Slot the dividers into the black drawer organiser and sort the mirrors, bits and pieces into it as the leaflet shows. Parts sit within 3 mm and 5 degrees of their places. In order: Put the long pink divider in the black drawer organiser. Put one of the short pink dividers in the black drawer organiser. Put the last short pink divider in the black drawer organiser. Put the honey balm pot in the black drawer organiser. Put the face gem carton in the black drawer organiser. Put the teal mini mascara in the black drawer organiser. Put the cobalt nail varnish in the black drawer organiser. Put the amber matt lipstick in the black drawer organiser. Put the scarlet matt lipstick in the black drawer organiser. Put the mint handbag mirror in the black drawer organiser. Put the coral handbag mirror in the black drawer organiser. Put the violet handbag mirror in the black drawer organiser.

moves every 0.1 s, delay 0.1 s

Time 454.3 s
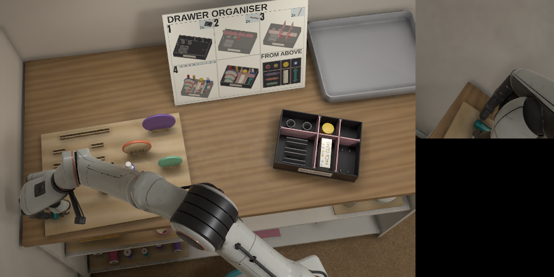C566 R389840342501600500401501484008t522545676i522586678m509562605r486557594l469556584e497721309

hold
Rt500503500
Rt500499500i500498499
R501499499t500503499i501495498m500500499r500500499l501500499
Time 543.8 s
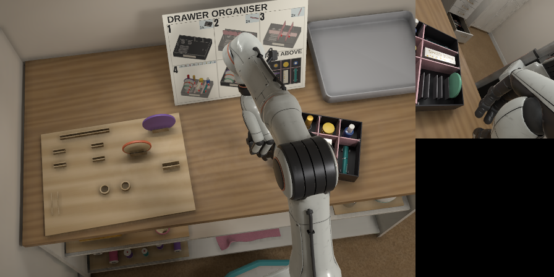C566 R529817386484597480574498432017t521547677i534586678m509585678r486557594l470556585e539710328

R465496503499471502500
R465497503499472501500
R463497502499471501500
R464497502499471501500
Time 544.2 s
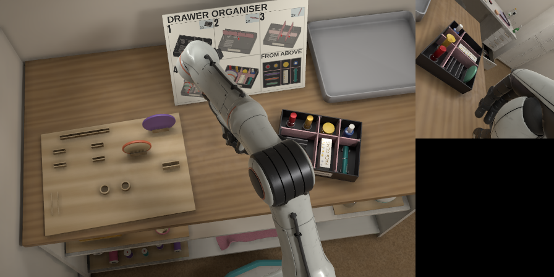C566 R513816387493596472596499471017t521547677i534586678m509585678r486557594l470556585e529711326

R463497502499470501500
R464498503499471501500
R464498502499471500500
R464498502499471500500
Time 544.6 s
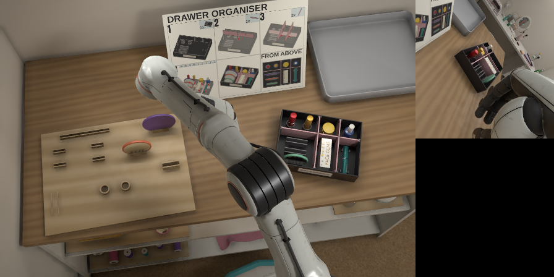C566 R500815388504595469599499511017t521547677i534586678m509585678r486557594l470556585e522712323

R464498502499471501500
R465498501500471501500
R464499501500470500500
R464499501499471500500
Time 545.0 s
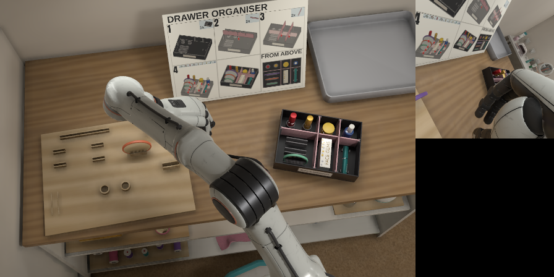C566 R484815389519594472584499554017t521547677i534586678m509585678r486557594l470556585e515713318

R464499501499471500500
R465498501500471500500
R465499500500470500500
R465499500500471500500
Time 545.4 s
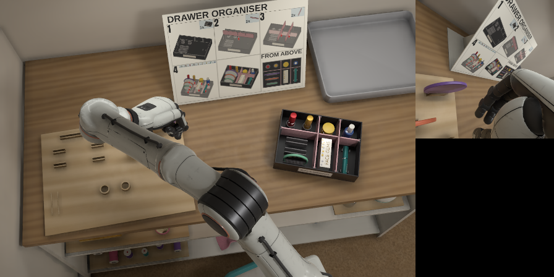C566 R469815390532593481552499586017t521547677i534586678m509585678r486557594l470556585e510713312

R465500500500471500500
R467501500500471500500
R469502500500472500500
R472502500501475501500
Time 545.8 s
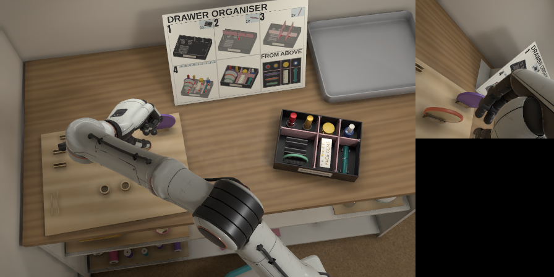C566 R453815391541591496509500600017t521547677i534586678m509585678r486557594l470556585e508712308

R479503500501481501500
R487503500500487501500
R494503500
R500500500500499502500
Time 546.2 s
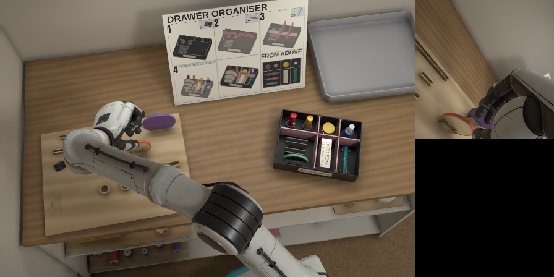C566 R444817391541591507483500598017t521547677i534586678m509585678r486557594l470556585e507711305

hold
hold
R501499499
hold
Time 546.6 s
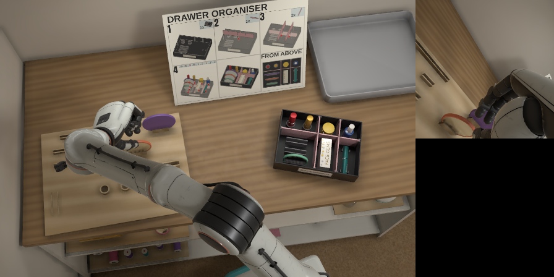C566 R444817391540591507483500599017t521547677i534586678m509585678r486557594l470556585e508710305

R502499499
hold
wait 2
R502509500500499500500
R501519500
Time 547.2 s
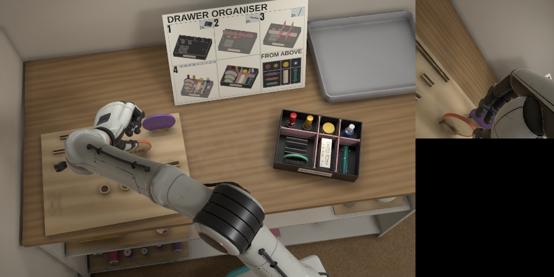C566 R444817391540591507483500599017t521547677i534586678m509585678r486557594l470556585e508710305

R501523500
R501518500
R502511499
hold
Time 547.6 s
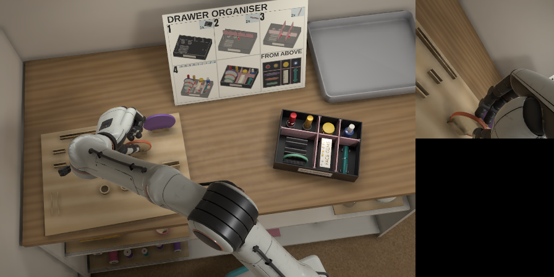C566 R444826391540591507482500598017t521547677i534586678m509585678r486557594l470556585e505713307

hold
hold
Rt500502501i499498500m499497500
R501499500t500503500m499496498
Rt500504500i499497499m499496498
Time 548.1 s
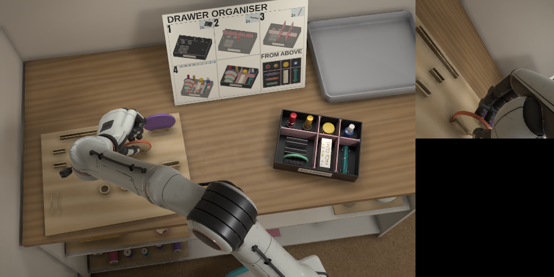C566 R445827391540591507482500598015t521548677i533585678m508584678r486557594l470556585e505713307

Rt501506499i499496499m499496498
Ri499497499m499496498
Rt501506499i499498500
Rt501506498i499497499m499496498
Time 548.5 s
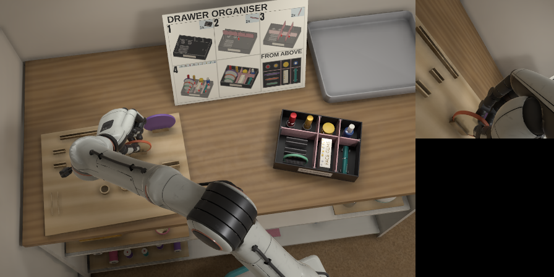C566 R445827391540591507482500598006t522553677i532581677m507580676r486557594l470556585e505713307

Rt500507498
Rt500507498i499496499
Ri499497499
Rt500507498
Ri499496498
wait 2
R501487499
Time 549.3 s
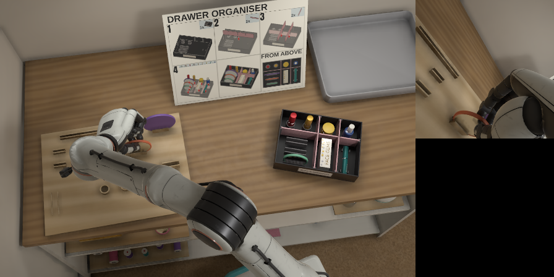C566 R445827391540591507482500598003t521555676i530579677m506579676r486557594l470556585e505713307

R505475499
R521472500500501500500
R541477500500503500500
R555482500499504500500
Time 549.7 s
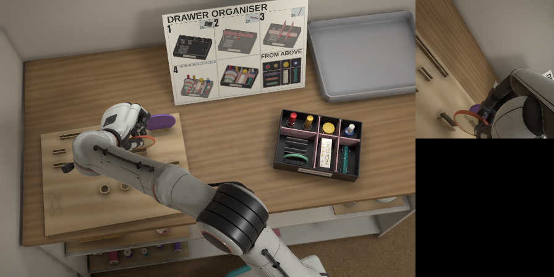C566 R450818391540591507483500599003t521555676i530579677m506579676r486557594l470556585e509709305

R562487500499505500500
R564491500499506499500
R564493500499506499500
R564494500499505499500
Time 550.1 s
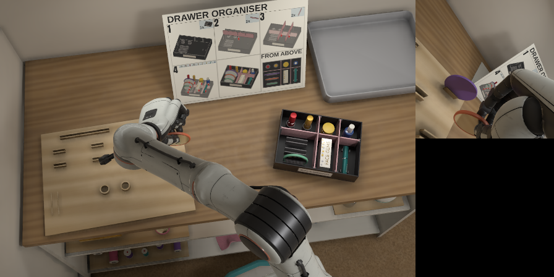C566 R477813392540592503490501600003t521555676i530579677m506579676r486557594l470556585e525699300

R564495499499505499500
R565496499500505499500
R565496500500505499500
R565497500499506499500
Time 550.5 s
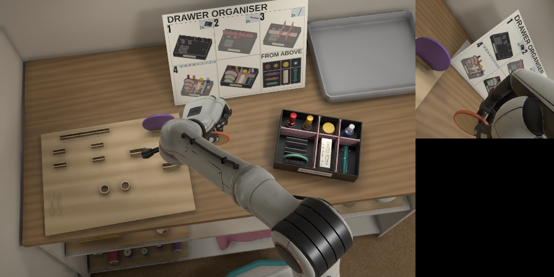C566 R505811391540592500497502600003t521555676i530579677m506579676r486557594l470556585e539693293

R565498500499506498500
R565499500500505498500
R564499500500505499500
R564500500500505499500
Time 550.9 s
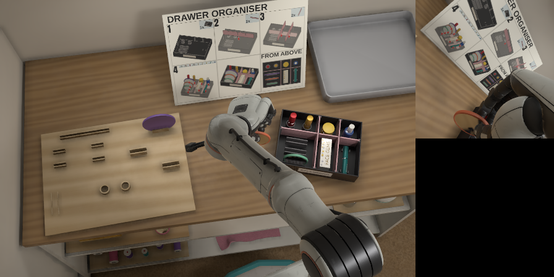C566 R533811391540592495505503600003t521555676i530579677m506579676r486557594l470556585e549691286

R562502500500505498500
R553506500500505498500
R542510500
R523516500500502499500
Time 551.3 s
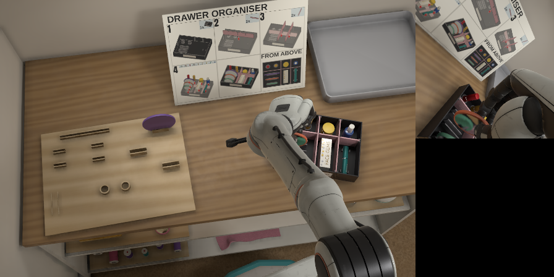C566 R560814391539592491513504599003t521555676i530579677m506579675r486557594l470556585e554690283

R507518500
R500512500
R499504500
hold
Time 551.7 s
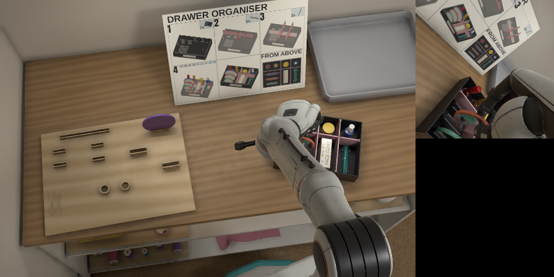C566 R562819391540591491514504599003t521555676i530579677m506579675r486557594l470556585e553691286

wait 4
R500499500
hold
hold
R500500500
hold
